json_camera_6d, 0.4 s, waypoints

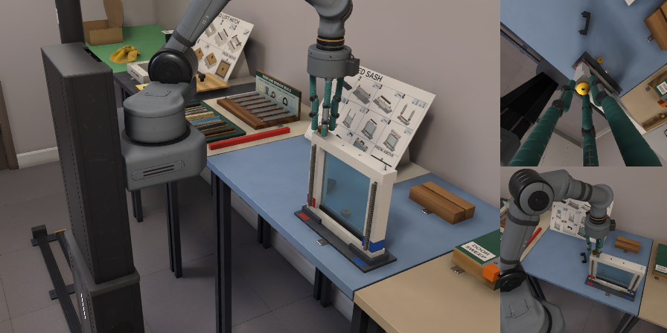R 183 -99 1317, -1 89 45, 90 -19 40, 34. Base. Camera 769, 1 -89 -45
{"arm": {"position": [0.183, -0.099, 1.317], "rotation": [-0.444, -0.412, 0.796, 0.896, -0.193, 0.400], "gripper": 0.034}, "base": [0.000, 0.000, 0.000]}

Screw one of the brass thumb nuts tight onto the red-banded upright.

{"arm": {"position": [0.182, -0.099, 1.317], "rotation": [-0.977, -0.106, 0.184, 0.212, -0.442, 0.871], "gripper": 0.034}, "base": [0.000, 0.000, 0.000]}
